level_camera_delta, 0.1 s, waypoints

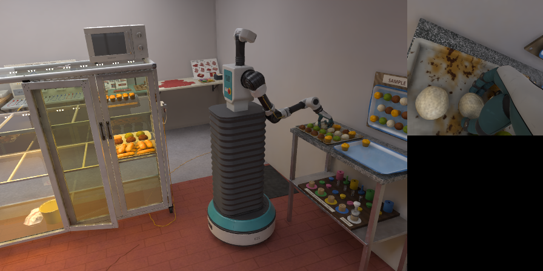R 857 787 1981, 0 100 0, 99 0 -12, 43, tips 15 15 125, 23 72 126, 6 74 126, -9 40 66, -21 39 60. Base. Camera 807, -2 38 93, 100 5 0

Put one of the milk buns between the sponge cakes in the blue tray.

R500500500500500500483t501509499i500499499m500496499r500500498l500500498 B500500500
